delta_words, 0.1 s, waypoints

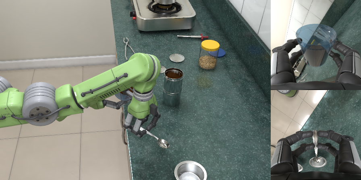R 25 764 733, 0 100 1, 69 -1 72, 8, tips 18 -13 130, 18 11 130, -18 10 131, -18 -10 130. L -39 749 937, 94 -15 31, 28 84 -47, 72, tips 18 44 147, 18 -44 146, -18 -42 147, -18 43 146. Camera 864, 0 63 78, 100 0 0

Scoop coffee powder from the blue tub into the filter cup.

R left 3 up 12 near 7 ccw 10 close 8t500504499i500495498m500497498r500505497 L near 1 tipaway 0 close 15t500483498i500525496m500526495r500474496
